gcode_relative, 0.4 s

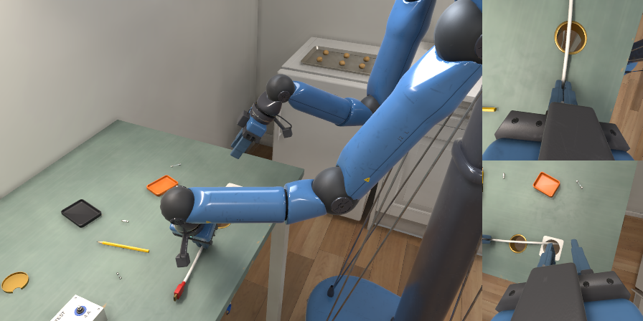R 510 -51 123, 51 6 -86, 13 -99 0, 34. L 548 222 21, -8 -43 -90, -98 18 0, 6. Base. Camera 342 918 772, 13 -81 -57, -99 -16 0

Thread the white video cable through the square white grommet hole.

T2 G91 G1 X0.0 Y0.0 Z0.0 A0.0 B0.0 C0.0 S34.1
